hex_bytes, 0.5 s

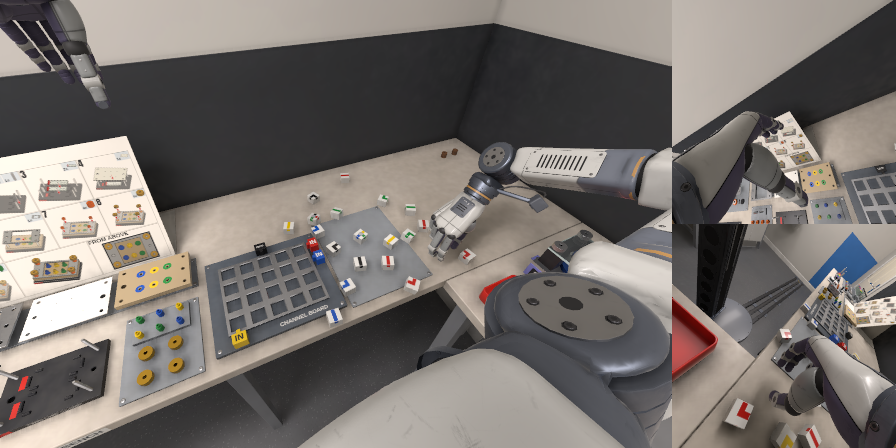R 267 517 420, 0 100 0, -84 0 -55, 38, tips 15 20 124, 23 74 126, 6 74 125, -10 40 66, -21 39 59. L -325 135 394, 0 100 0, 61 0 -79, 96, tips 15 12 123, 21 -106 124, 4 -106 125, -13 -107 122, -28 -104 102. Base. Camera 1429, 0 71 70, 100 0 0

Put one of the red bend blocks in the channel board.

8AF68A7DD8158107DF9B3800800800800800800800800800800800800800800800800800800800800800000800800800800800800800800800800800800800800800800800800
